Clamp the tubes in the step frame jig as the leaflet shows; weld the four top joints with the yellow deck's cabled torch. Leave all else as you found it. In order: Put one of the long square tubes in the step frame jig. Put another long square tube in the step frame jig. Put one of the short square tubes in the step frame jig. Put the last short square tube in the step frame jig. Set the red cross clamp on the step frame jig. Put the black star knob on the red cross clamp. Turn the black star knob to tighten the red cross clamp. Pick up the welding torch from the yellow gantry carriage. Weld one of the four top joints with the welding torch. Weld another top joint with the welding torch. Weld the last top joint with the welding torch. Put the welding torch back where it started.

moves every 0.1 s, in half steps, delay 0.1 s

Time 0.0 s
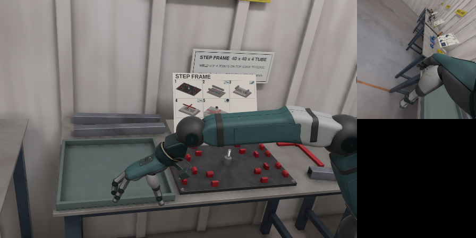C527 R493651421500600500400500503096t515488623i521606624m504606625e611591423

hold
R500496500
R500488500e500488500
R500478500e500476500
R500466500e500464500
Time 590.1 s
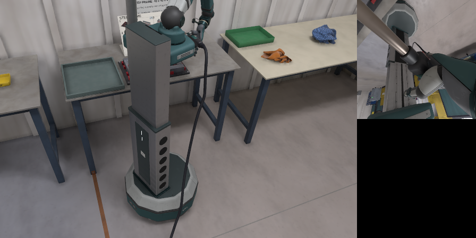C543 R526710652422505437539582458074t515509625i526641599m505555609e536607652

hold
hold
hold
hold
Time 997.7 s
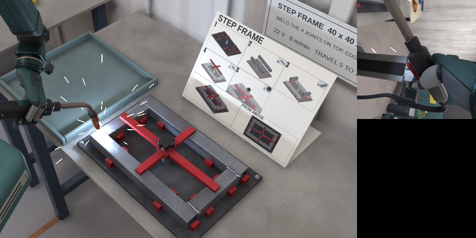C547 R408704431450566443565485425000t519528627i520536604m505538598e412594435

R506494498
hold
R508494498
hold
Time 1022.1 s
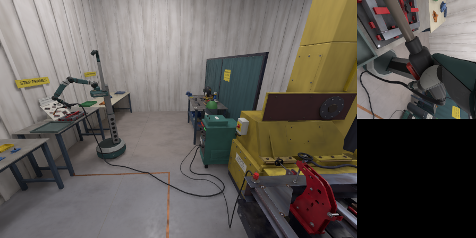C522 R059670791561578488497517599010t515530626i528571624m505540600e075560816

Rt501510499
R494492508t501511499
R497490500498498491500i499499501
R502488490492494494500i498500501
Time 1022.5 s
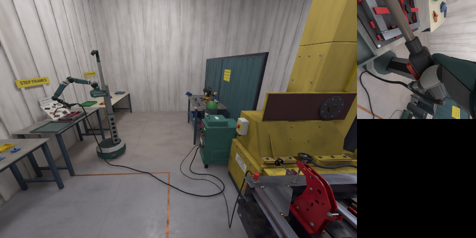C522 R059670790561578488496518598011t514529627i530569625m505541601e075560816

R509486478486488497500
R515486470480482499500
R517484463477480502500
R519482461477480502500
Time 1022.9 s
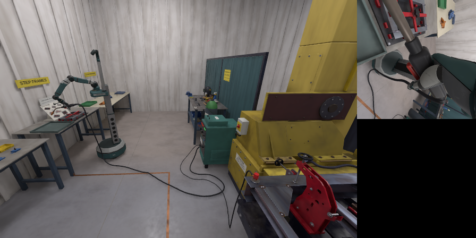C522 R064669782558580485482530594012t513528627i528569625m505541601e081553814

R517482463479480500500
R513484467480480499500
R507486475485484498500
R502488485489490497500
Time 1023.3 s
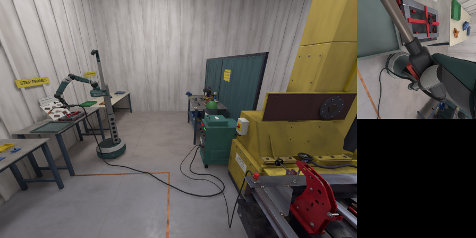C522 R069667772555581480465544583012t512529627i528569625m505542602e087547812

R497490497
R493490504500500492500
hold
hold
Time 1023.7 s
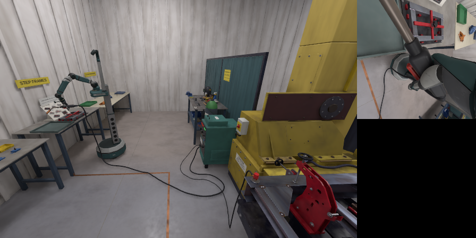C522 R069667772555581479463546581012t512529627i528569625m505542602e088546813

R494492508506502492500
R495492507
hold
hold
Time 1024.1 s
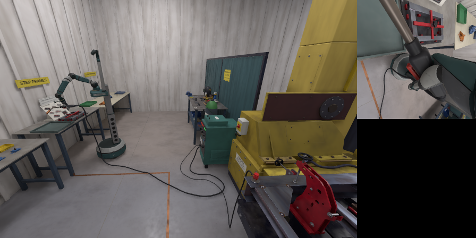C522 R069667772555581479464545581012t512529627i528569625m505542602e088546813

R495494507508502490500
R497492506506500492500
R501490501503496494500
R509488495496492496500
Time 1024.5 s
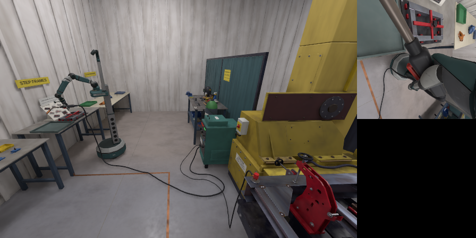C522 R069667771555581479463546581012t512529627i528569625m505542602e089546812

R518486487489484500500
R526484479483480502500
R531482474480476505500
R532482473477474505500
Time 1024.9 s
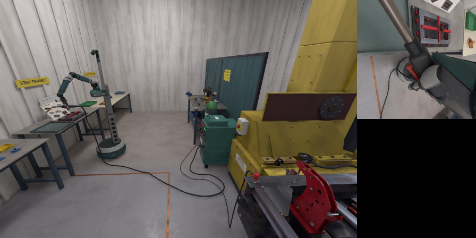C522 R075665766553581475449554567012t512529627i528569625m505542602e094540813

R532480473476472506500
R532480476477474505500
R532480476478474506500
R532482476478472506500
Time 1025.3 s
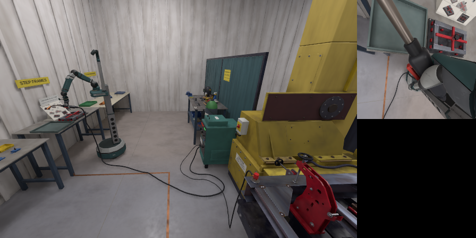C522 R083662759551580468431560540012t511529627i528569625m505542602e101533815

R532482479481470506500
R531480480481470506500
R528480483481470506500
R529480484483470508500
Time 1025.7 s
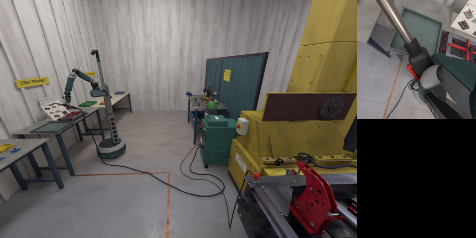C522 R090660754551579466419558513011t511529627i528569625m505542601e106529816

R526482487483470508500
R525480488483470511500
R520480490483470511500
R519480491484468512500
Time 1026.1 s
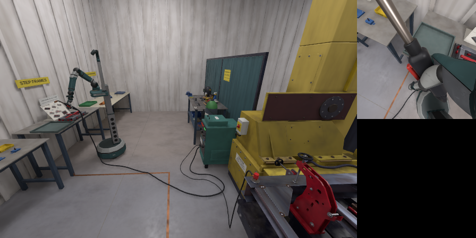C522 R097657750549579463413548487011t511529627i528569625m505542601e110527817

R516478494485468514500
R512478495485468516500
R509478498485468516500
R506478500485470519500e504496499
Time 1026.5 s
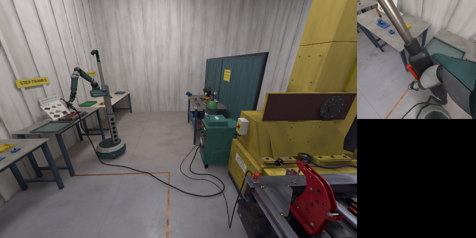C522 R101654748546581462413532462011t512529627i528569625m505541601e113525818

R503478503486470521500
R500476503488470522500
R500480506489470524500
R498478504489474524500
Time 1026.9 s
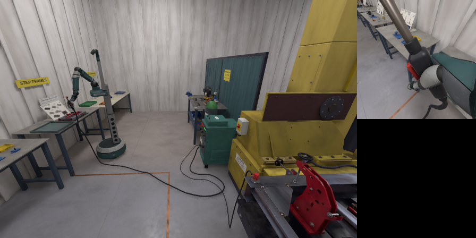C522 R104651747539583460418511444011t514528627i528569625m505540600e114524818

R495482507493478520500
R491482505495484515500
R487488507500490508500
hold
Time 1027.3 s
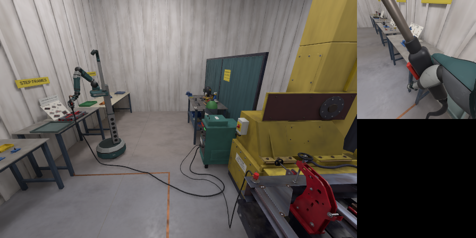C522 R106650747535584458422502438012t515528627i528569625m505540600e115524818

R485492508
hold
R483492508
hold
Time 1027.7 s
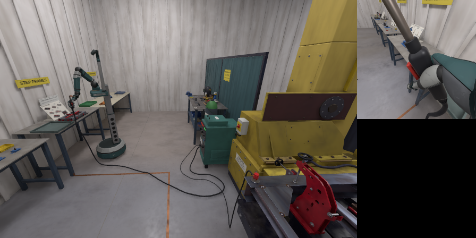C522 R106650747535584458422502437012t515528627i528569625m505540600e116524818

hold
hold
hold
hold
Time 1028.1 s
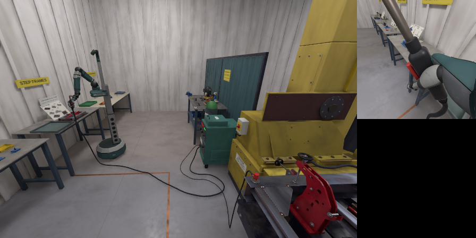C522 R106650747536584458422502437012t515528627i528569625m505540600e116524818

hold
hold
hold
hold
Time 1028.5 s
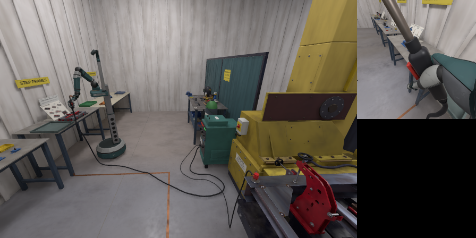C522 R106650747536584458422502438012t515528627i528569625m505540600e116524818

B500500502
B500500508
B500500517
B500500527
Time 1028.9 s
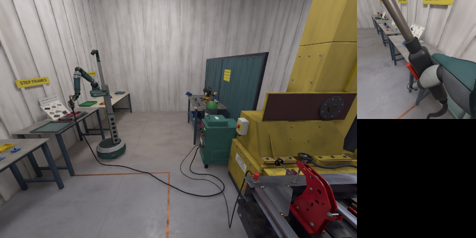C522 R109650746536584459423502436011t515528627i528569625m505540600e117524818

R484492506 B500500536
R484494506504496507500i501500499 B500500544
R484494506502496509500i503501498 B500500552
R483492505504496510500i504502498 B500500559
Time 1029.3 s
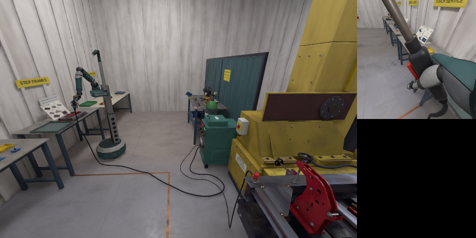C522 R129650743541584464434500425012t515528627i530569624m505540600e125524815

Ri503501499 B500500566
Ri501500500 B500500571
R486492505502500509500i497499501 B500500576
B500500580
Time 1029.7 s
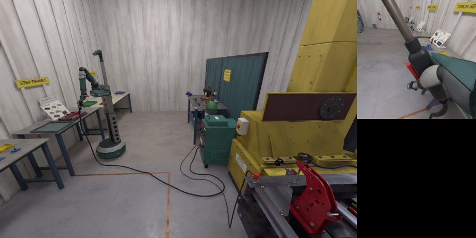C522 R154650742546584472450499413012t515528627i531570624m505540600e139524813

B500500583
B500500585
B501500585
B501500586
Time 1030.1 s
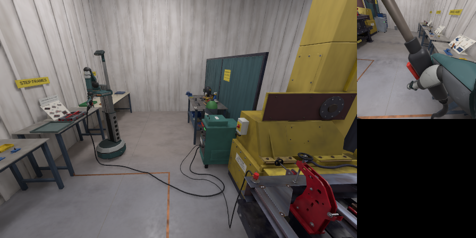C522 R192650751552585486476499403012t515528627i529569624m505540600e157524814

B500500584
B500500582
B500500579
B500500574
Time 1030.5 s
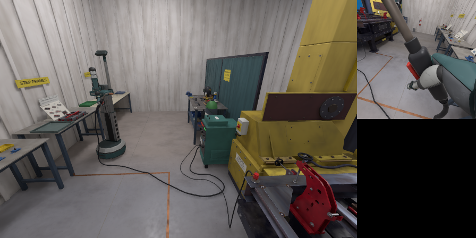C522 R222650766553585498499499400011t515528627i529569624m505540600e173524819

B500500569
R486494494 B500500563
B500500556
B500500549
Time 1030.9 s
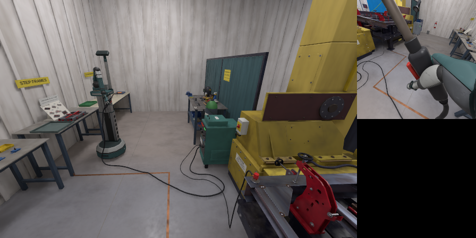C522 R241650782553585508517499401011t516528628i529569624m505540600e184525825

B500500541
R488492492 B500500532
B500500522
R488492490 B501500513
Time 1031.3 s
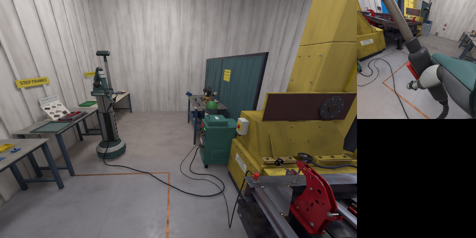C522 R249650790552585512524499403011t516528628i529569624m505540600e189525830

B501500506
R488492490 B506500502
B514500501
B523500502
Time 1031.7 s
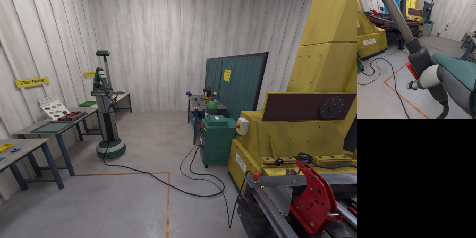C522 R250650788552585512525498403011t516528628i529569624m505540600e190524827

B532500504
B540500506
B548500507
B554500508
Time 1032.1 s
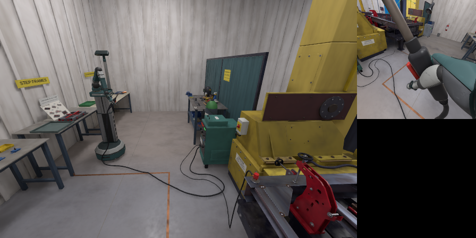C522 R253650774552585513527499404011t516528628i529569624m505540600e193524812

B560500509
B565500509
B569501509
B572501510
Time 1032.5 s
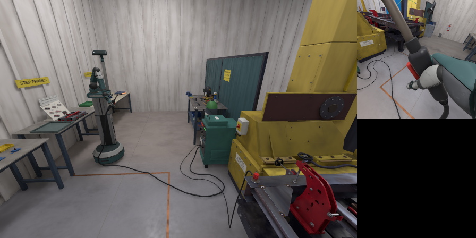C522 R259650750551585514529499404011t516528628i529569624m505539599e198524787

B573501509
B573500508
B573500508
B571500509
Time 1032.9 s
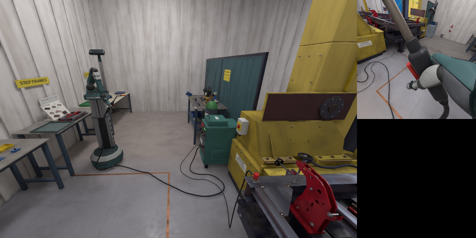C522 R267650722551585516531499405011t516528628i529569624m505539599e205524758

B568501509
B563501509
B558500507
B551500504
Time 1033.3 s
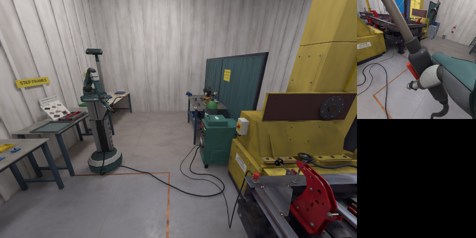C522 R275650699551585517534499406011t516528628i529569624m505540599e212525734

R485490489 B545500505
B538500506
B529500504
B520500502
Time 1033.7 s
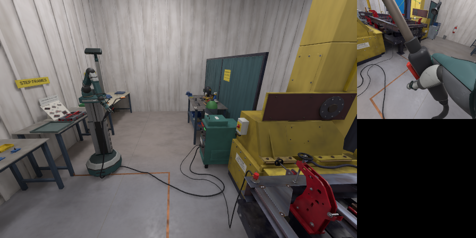C522 R279650686551584518535499406011t516528628i529569624m505540599e215524719

B511500501
hold
hold
R494492497494502508500
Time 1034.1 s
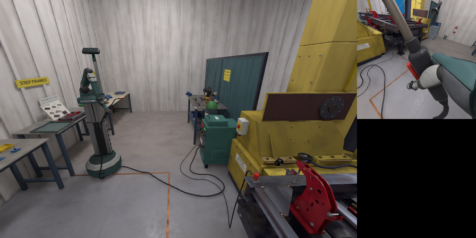C522 R280650683550584518535499407011t516528628i529569624m505539599e217525716

hold
hold
hold
hold
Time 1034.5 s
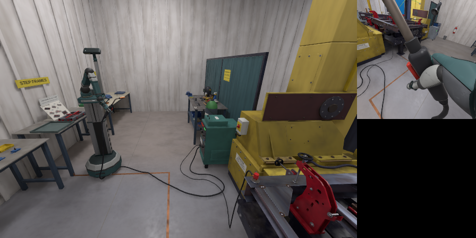C522 R280650683551584518535499406011t516528628i529569624m505539599e216525716

hold
hold
hold
R496494493498500507500
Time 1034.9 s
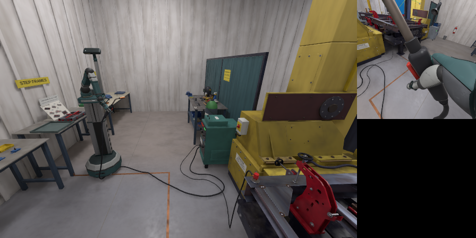C522 R280650684551584518535499406011t516528628i529569624m505539599e216525716

R496494496
R493494493495500507500
hold
hold
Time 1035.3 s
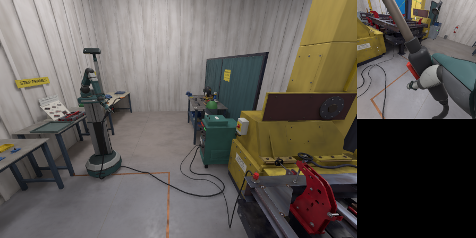C522 R281650685551584519536499407011t516528628i529569624m505539599e217525717

hold
hold
hold
hold
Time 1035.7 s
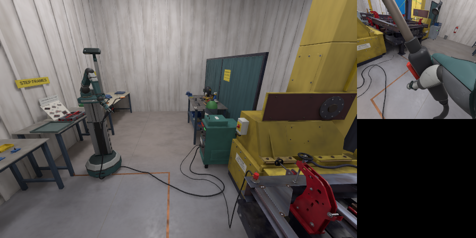C522 R281650685551584519536499407011t516528628i529569624m505539599e217525717

hold
hold
hold
hold
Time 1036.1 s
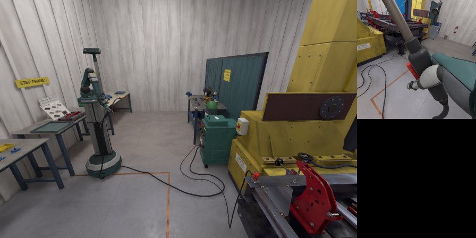C522 R281650685551584519536499407011t516528628i529569624m505539599e217525717

hold
R473492468495506507500e495494483
R454490450495512507500e486490475
R434486431495518507500e470490470
